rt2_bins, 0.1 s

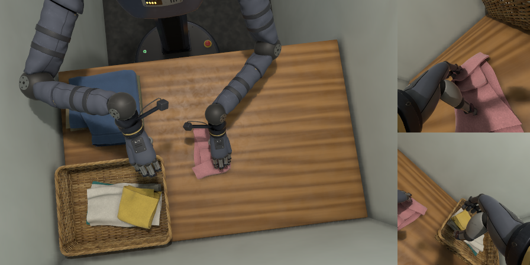R 591 -91 262, 20 4 -98, 96 18 20, 65, tips 15 7 124, 21 87 125, 4 87 125, -13 88 121, -28 90 109. L 594 117 24, 9 1 -100, -99 -5 -9, 96, tips 16 14 122, 21 -106 124, 4 -106 125, -13 -103 122, -28 -101 104. Base. Camera 617 47 1169, -9 1 -100, 13 99 0

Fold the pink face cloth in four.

0 128 128 128 128 128 128 81 128 128 128 128 128 128 128 128 128 128 128 128 128 128 128 129 128 128 128 128 128 0 128 128 128 128 129 128 128 128 128 128 127 128 128 128 128 128 128 128
